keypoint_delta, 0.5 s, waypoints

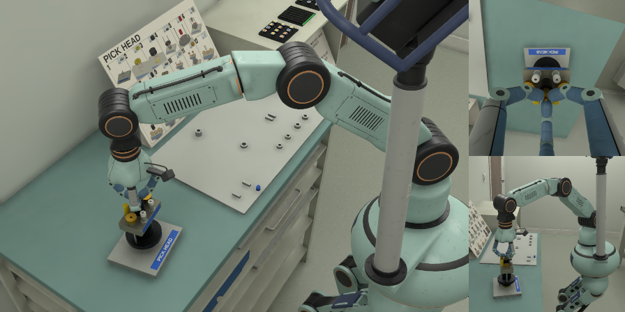R -209 861 730, 1 100 1, -78 2 -63, 8, tips 0 -14 132, 10 5 132, -10 5 133. Base. Camera 1041, 1 70 71, 100 -1 0

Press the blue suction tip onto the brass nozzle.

R500498500508500506494500495t500497500i504503500m495503500 B500500500
